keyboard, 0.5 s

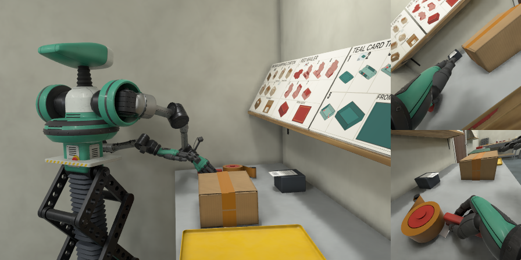R 88 471 1684, 74 68 3, 11 -8 -99, 17, tips 15 29 125, 16 61 126, 5 60 125, -12 53 121, -28 55 109. L -97 395 1473, 36 93 -2, -93 36 8, 29, tips 55 -104 74, 27 -143 97, 5 -153 102, -18 -145 98, -40 -123 86. Base. Camera 503, -1 14 99, 100 6 0

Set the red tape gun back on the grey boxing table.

R> r2 z8 thumb -4 -21 5 index 0 14 5 middle 1 7 1 ring 0 3 0 little 1 5 0
